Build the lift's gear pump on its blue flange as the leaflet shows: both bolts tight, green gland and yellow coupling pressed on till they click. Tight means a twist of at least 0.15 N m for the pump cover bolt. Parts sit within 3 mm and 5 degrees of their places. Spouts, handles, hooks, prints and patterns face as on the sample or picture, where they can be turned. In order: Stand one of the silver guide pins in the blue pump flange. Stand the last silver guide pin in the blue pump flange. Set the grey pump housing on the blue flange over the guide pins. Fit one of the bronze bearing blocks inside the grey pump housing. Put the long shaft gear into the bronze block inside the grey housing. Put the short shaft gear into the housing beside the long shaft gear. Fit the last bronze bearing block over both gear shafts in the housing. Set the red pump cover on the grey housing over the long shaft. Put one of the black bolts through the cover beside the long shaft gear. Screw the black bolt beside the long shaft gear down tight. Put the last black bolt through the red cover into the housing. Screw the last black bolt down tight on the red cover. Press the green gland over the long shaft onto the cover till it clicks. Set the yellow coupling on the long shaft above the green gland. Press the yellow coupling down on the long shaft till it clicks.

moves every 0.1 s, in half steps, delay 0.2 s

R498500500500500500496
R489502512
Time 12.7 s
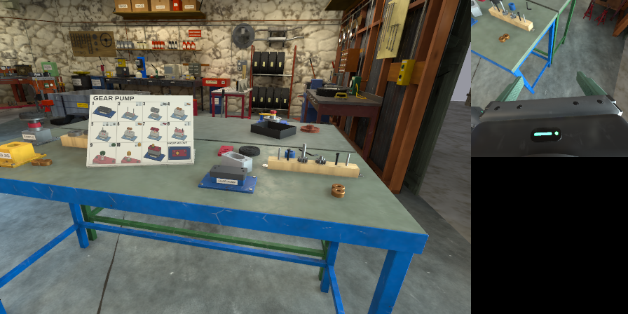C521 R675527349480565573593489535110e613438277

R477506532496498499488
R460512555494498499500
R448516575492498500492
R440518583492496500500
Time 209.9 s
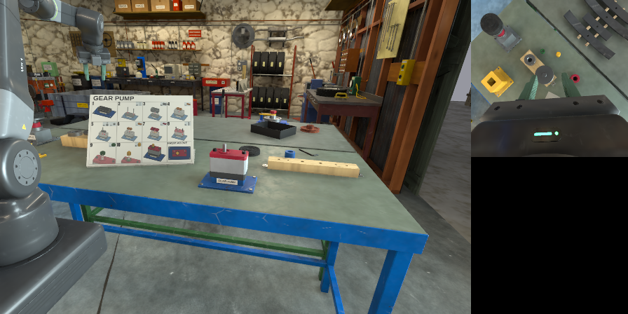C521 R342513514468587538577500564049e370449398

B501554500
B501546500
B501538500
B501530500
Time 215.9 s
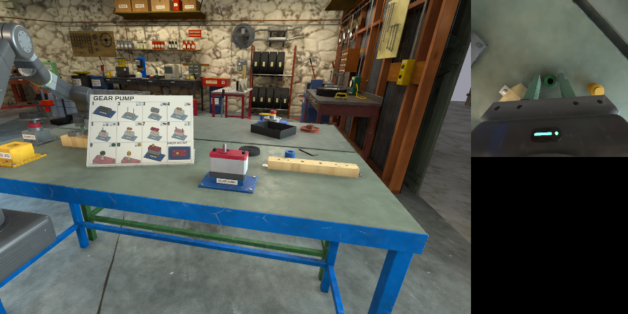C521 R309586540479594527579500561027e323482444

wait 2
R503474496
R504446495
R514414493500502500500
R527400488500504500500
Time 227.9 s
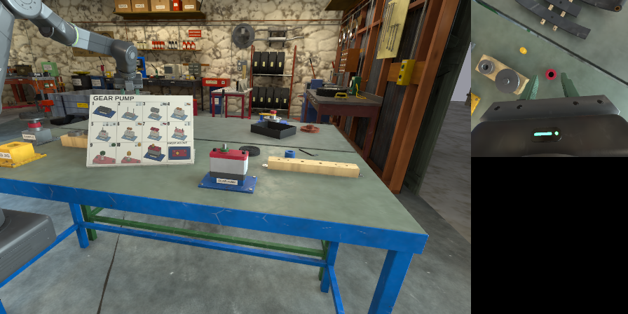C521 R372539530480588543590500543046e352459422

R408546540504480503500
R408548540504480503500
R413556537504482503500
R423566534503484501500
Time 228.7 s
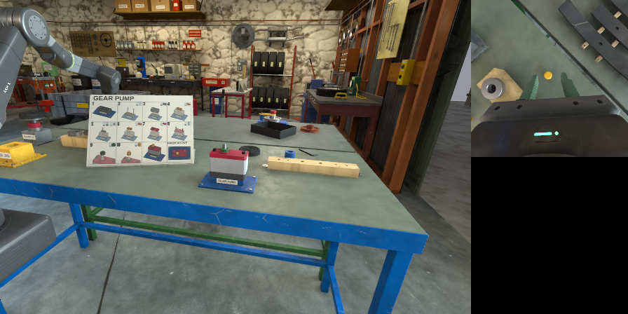C521 R335563547466586538575500566046e341474440

R499522498
R501508497
hold
hold
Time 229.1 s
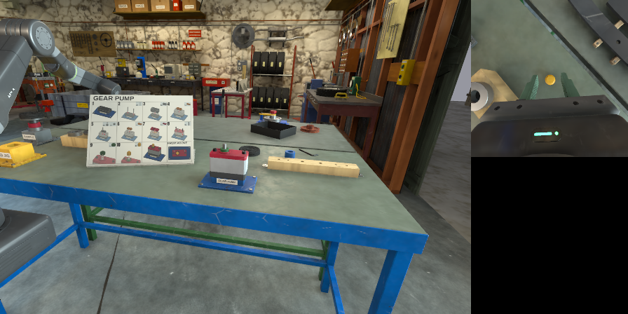C521 R332575548465585538574500567046e340480444

hold
hold
hold
R504498498
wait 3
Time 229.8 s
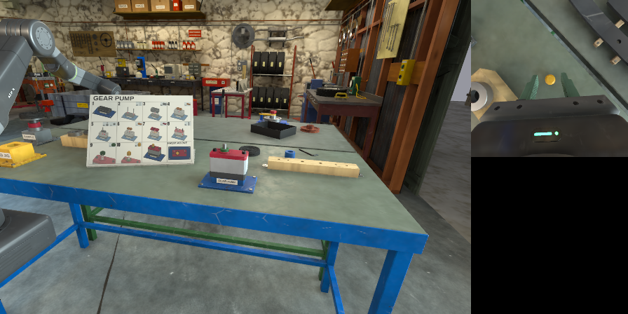C521 R332575548465585538574500567046e340480444

R501512497
R499528498
R499538498
R499538498
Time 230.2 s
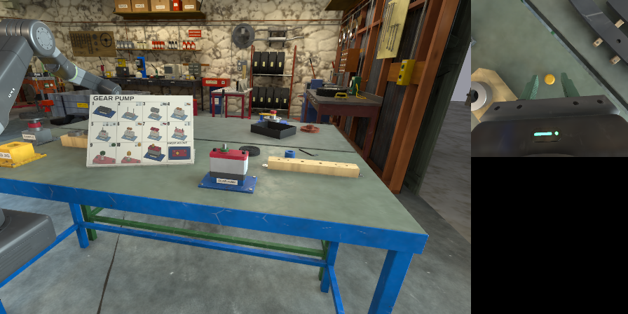C521 R333576548465585538574500567046e340480445

R498534496
R499526498
R499512498
R501504497
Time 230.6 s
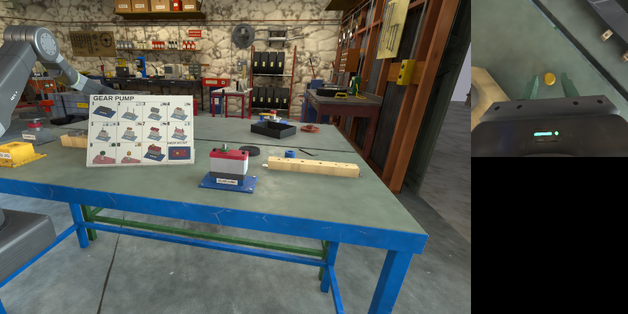C521 R332585548465585538574500567046e340484447

hold
R501498497500500500467
hold
hold
hold
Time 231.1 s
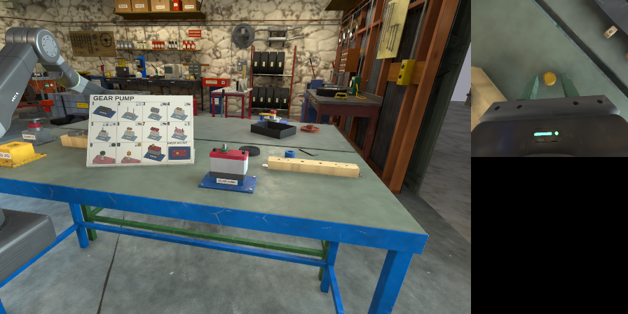C521 R332586548465585538574500567046e340485448

hold
hold
hold
hold
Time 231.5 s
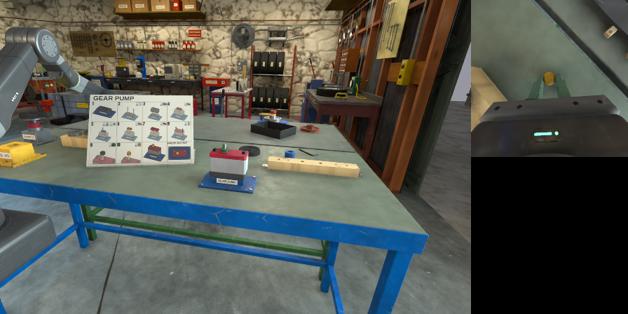C521 R332586548465585538574500567025e340485448

R501474497
R503446496
R508416494
R514402488500502500500
R524394481500506500500
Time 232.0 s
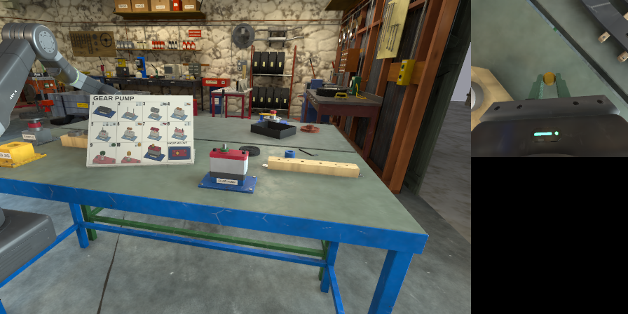C521 R333579548465585538574500567025e340482446

R533396473500508500500
R545402465500512500500
R556410457500514500500
R566422449498516501500
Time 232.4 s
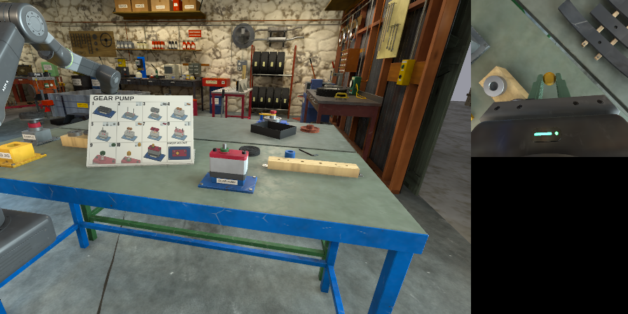C521 R338557544467585540577500564025e342471437

R573432446498518501500
R577444441499520498500
R580450437499520498500
R582454436500520500500
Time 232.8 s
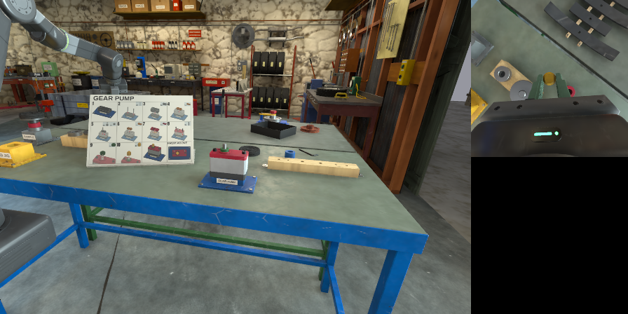C521 R353542533472585544584500554025e346460424

R584454435500520500500
R584456435500520500500
R582456436499520498500
R582456436499520498500
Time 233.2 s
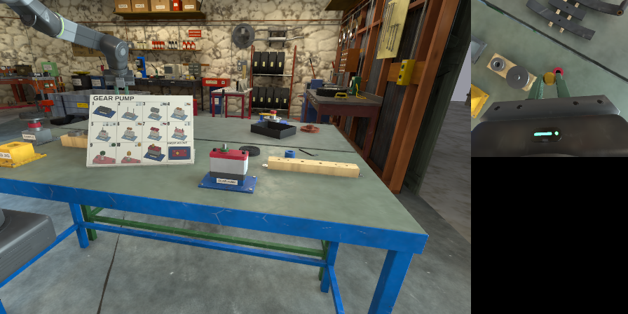C521 R371532520479585548592500540025e351452411

R584456435500522500500
R585462435500522500500
R586466432500522500500
R586472432499522498500
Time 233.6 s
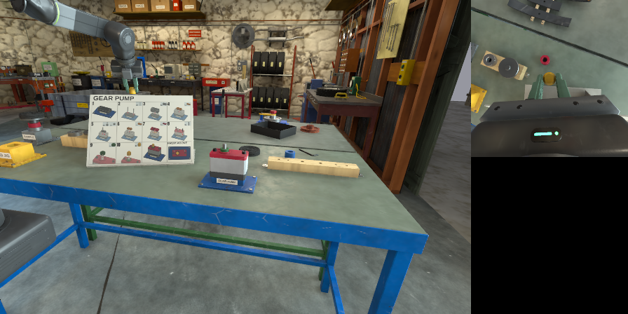C521 R389523506487585550597500525025e354446399

R588478431499522498500
R588488431500522500500
R590494430500522500500
R590500430499522498500
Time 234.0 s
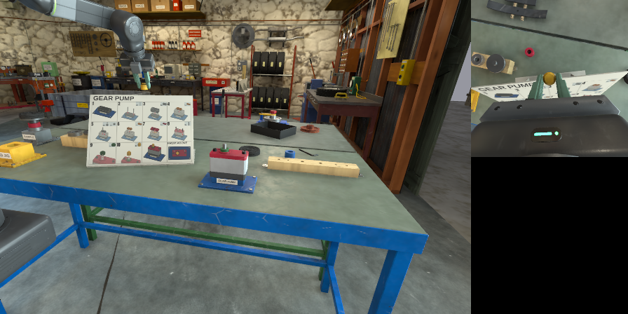C521 R408518492495585552600500509025e356444390

R590508430499522498500
R588516431500522500500
R588522431500522500500
R586528432499522498500
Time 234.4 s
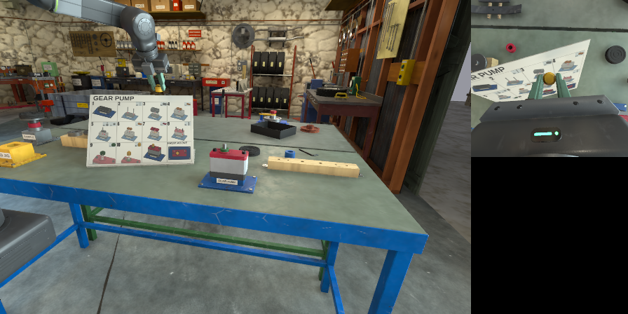C521 R427519477503585552600500493025e359443385

R584532433499520498500
R582534432500520500500
R583534431500522500500
R584536433499522498500
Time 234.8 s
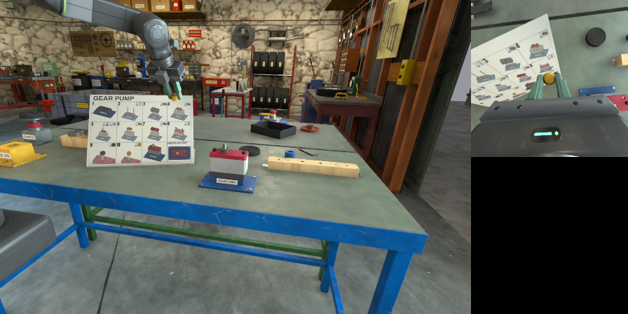C521 R446525463511585551598500478025e365444384

R583536434497520499500
R583534434500520500500
R584534433500522500500
R583534431499522498500
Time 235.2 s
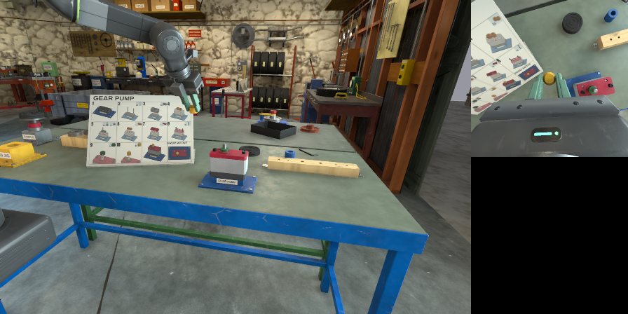C521 R464533448519586548593500463025e374446384

R583534434499520498500
R576540437499520498500
R566544445500518500500
R542544464500512500500
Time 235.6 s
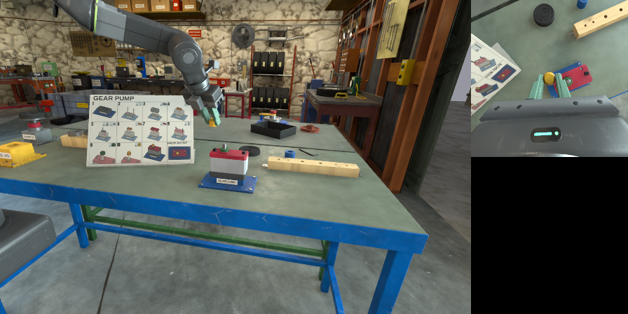C521 R483541434526586545586500450025e385450383

R518538483
R503522496
R497508499
hold
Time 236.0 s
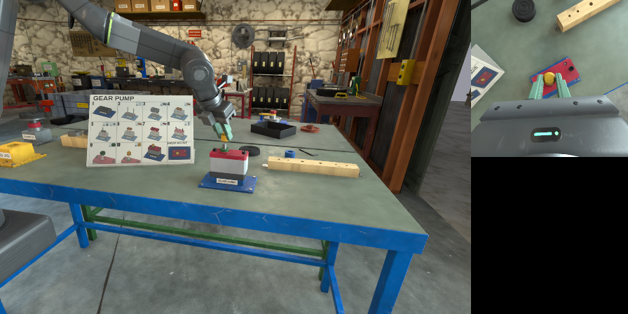C521 R491550428529586543583500444025e394455383

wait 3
R496498500
hold
R496498500
hold
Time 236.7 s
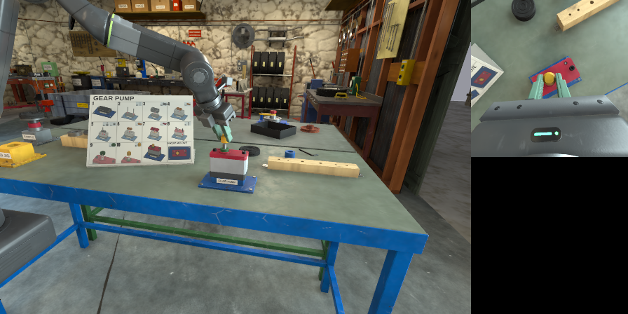C521 R491550428529586543583500444025e394455383

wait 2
R497506499
R497514499
R497522499
R496526497
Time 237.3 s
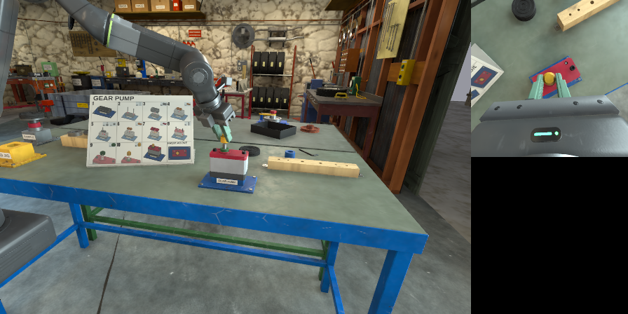C521 R490551428529586543583500444025e394455383

R497534499500500500500
R497536499
R497534499
R497534499
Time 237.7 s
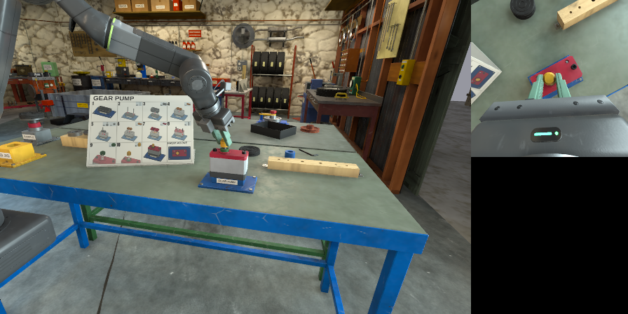C521 R490554428530585544583500444025e395456384

R497534499496500505500
hold
R497530499
R497518499
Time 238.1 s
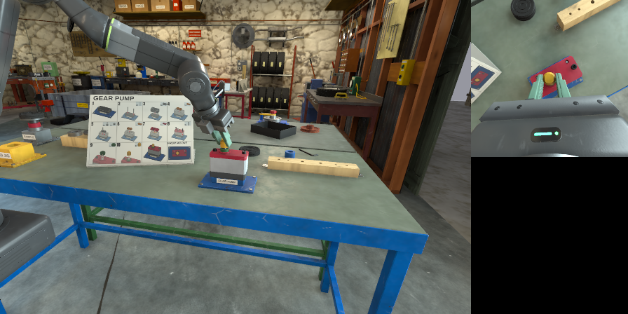C521 R490554428531584545582500443025e395456383

R497504499494500506513
R497500499
hold
hold
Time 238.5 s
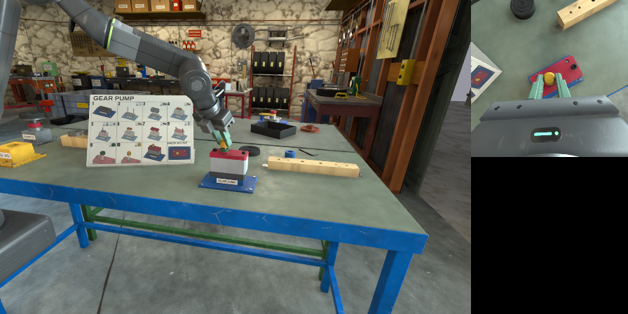C521 R490554428530585543583500443025e395456383

hold
hold
hold
R497480499
R498462501
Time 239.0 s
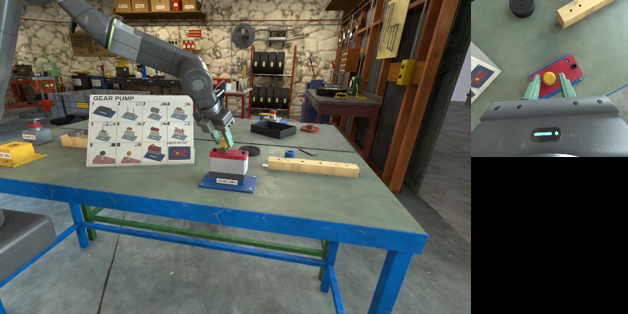C521 R490555428529586543582500443038e395456384

R502458504
R504470507
R503484505
hold
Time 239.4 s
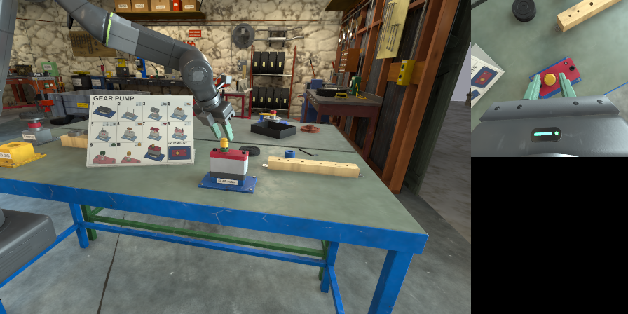C521 R490549428529586543582500443038e393454383

hold
R497500499502500499462
hold
hold
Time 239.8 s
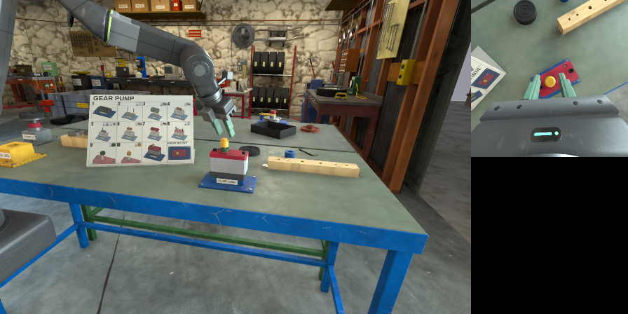C521 R491547429529586543582500443038e393454383

hold
hold
hold
hold
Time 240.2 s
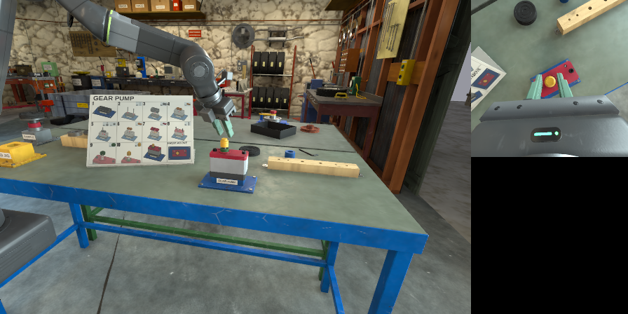C521 R491547429529585543582500443019e393454383

hold
R497500499
R497506499
R497514499
R498520501
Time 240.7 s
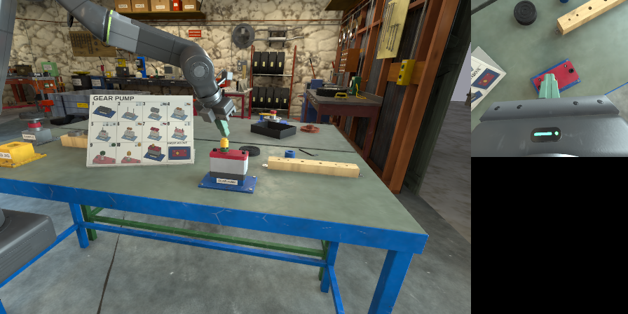C521 R491547429529585543582500443000e393454383

R498520501
R498528501
R498534501
R498534501
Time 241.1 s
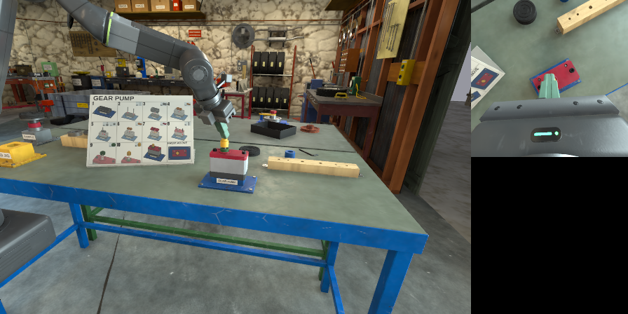C521 R491549429530585544583500444000e394455383

hold
hold
R500536504
R501538506
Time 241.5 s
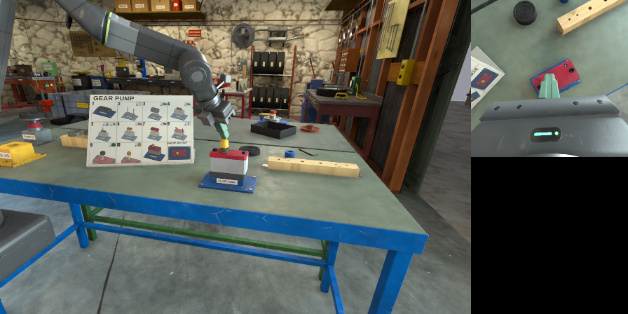C521 R491549429531584544582500443000e394455383

R502534508
hold
hold
R499520503
R498510501
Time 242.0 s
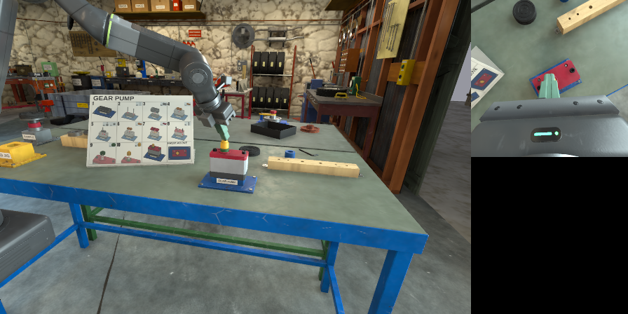C521 R491550429531584544582500443000e394455384

R498500501
R498494501498500501536
hold
R497494499
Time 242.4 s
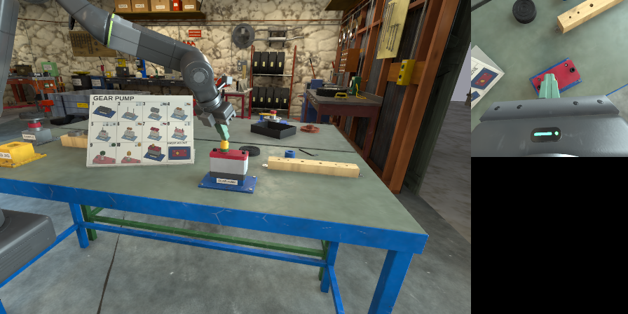C521 R491550429529585543583500443000e394455383

hold
hold
hold
R497500499
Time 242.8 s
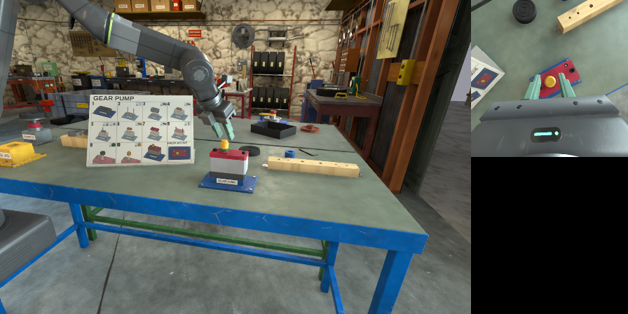C521 R491549429529585543582500443036e394455383

R496510497
R495520496
R494524494
R494520494
R496510497
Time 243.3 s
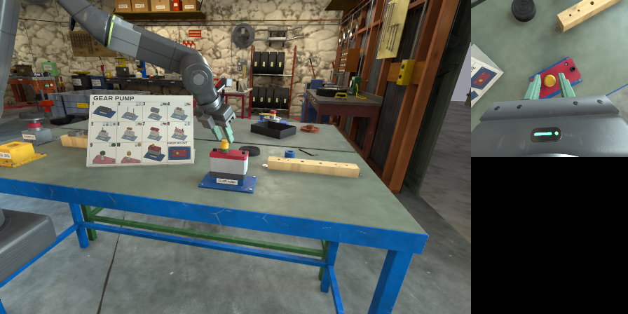C521 R491552428529585543582500443036e394455384

R497502499
hold
R497498499500500500478
hold
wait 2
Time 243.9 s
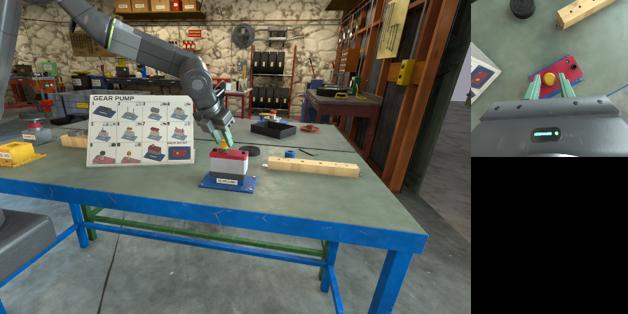C521 R490554428529585543582500443036e395456384

hold
hold
hold
hold
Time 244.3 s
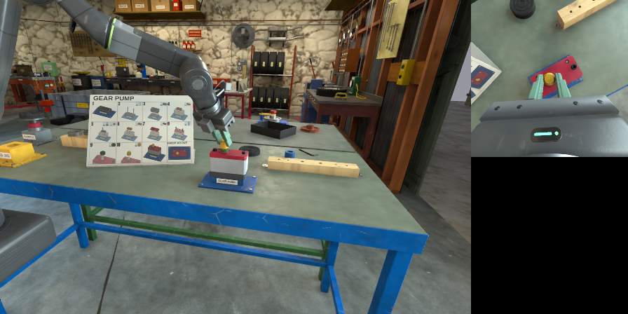C521 R490554428529585543582500443025e395456384

R497496499
R497494499
hold
hold
R497496499
R497498499500500500513
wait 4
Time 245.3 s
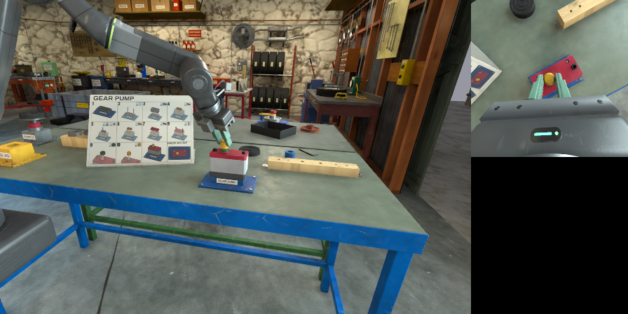C521 R490554428529586543582500443025e395456384

hold
R499496498
R499480498
R497458499500500500506
R495434496
